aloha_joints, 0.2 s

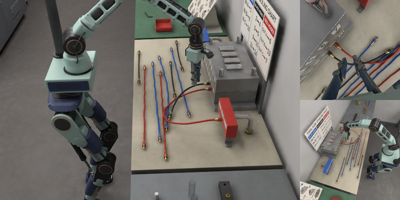R joints -11 44 -27 82 21 57 11, 610 -74 118, 3 -3 -100, -53 -85 0, 24. Torso joints 387. Base. Camera 384 -1483 1095, 0 79 -61, 100 -2 -3
[-0.188, 0.767, -0.476, 1.431, 0.365, 0.995, 0.200, 0.17, 0.387, 0.000, 0.000, 0.000]

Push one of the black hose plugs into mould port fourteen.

[-0.178, 0.743, -0.541, 1.494, 0.413, 1.014, 0.359, 0.17, 0.387, 0.000, 0.000, 0.000]
